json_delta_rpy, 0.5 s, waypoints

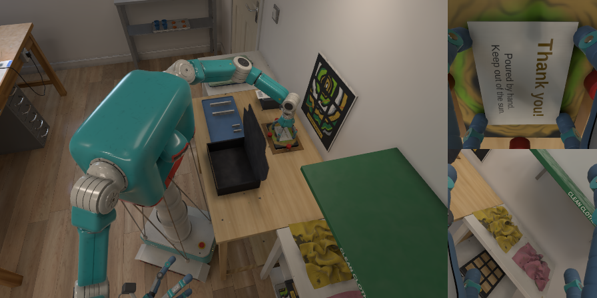R 338 -414 386, 57 82 -10, 82 -58 -5, 126, tips 0 -73 123, 72 0 123, 0 72 123, -72 0 123. L 497 473 34, 0 -1 -100, 30 95 0, 107, tips 0 61 124, 59 0 124, 0 -59 123, -59 0 123. Base. Camera 453 -502 1058, -18 59 -78, 96 29 0

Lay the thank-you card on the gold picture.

{"right": {"position": {"x": -0.1, "y": 0.1, "z": 0.1}}, "left": {"position": {"x": -0.4, "y": 0.3, "z": 4.1}, "grip": 0.88, "thumb": {"thumb_x": 0.0, "thumb_y": 2.7, "thumb_z": -0.1}, "index": {"index_x": 2.8, "index_y": 0.0, "index_z": 0.0}, "middle": {"middle_x": 0.0, "middle_y": -2.9, "middle_z": 0.0}, "ring": {"ring_x": -2.9, "ring_y": 0.0, "ring_z": 0.0}}}
